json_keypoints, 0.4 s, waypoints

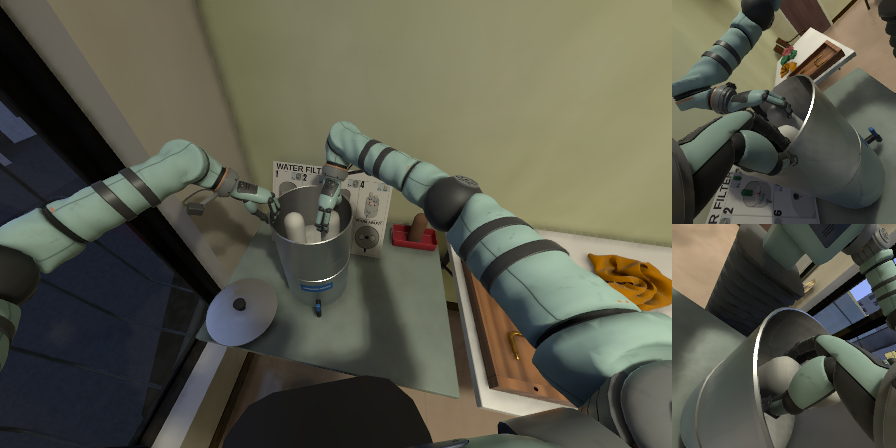R 514 -63 295, 0 1 -100, -82 57 0, 48, tips 13 8 105, 18 69 105, 3 68 106. L 511 87 328, 0 -14 -99, -1 99 -14, 0, tips 13 -35 104, 18 -44 104, 3 -43 105. Base. Camera 105 -11 727, 67 -11 -73, -16 -99 1
{"right": {"points": [514.3, -63.9, 414.7, 541.9, -82.5, 294.5, 486.2, -44.0, 294.8], "thumb": [12.8, 8.1, 105.0], "index": [17.9, 69.1, 105.3], "middle": [3.1, 67.9, 105.7]}, "left": {"points": [511.2, 103.4, 446.8, 511.2, 96.7, 326.6, 511.4, 76.9, 329.4], "thumb": [13.0, -35.0, 103.8], "index": [17.5, -44.0, 104.5], "middle": [3.3, -43.3, 105.2]}, "base": [0.0, 0.0, 0.000]}

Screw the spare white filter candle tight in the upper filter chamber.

{"right": {"points": [513.6, -65.1, 414.2, 525.8, -86.6, 294.2, 502.2, -42.8, 294.2], "thumb": [17.8, 54.7, 87.9], "index": [16.5, 36.7, 96.3], "middle": [4.1, 51.3, 100.6]}, "left": {"points": [510.7, 102.5, 446.9, 510.9, 96.1, 326.7, 511.1, 76.3, 329.4], "thumb": [17.5, -72.9, 76.8], "index": [15.7, -17.2, 86.8], "middle": [5.1, -24.7, 92.4]}, "base": [0.3, -0.8, 0.001]}
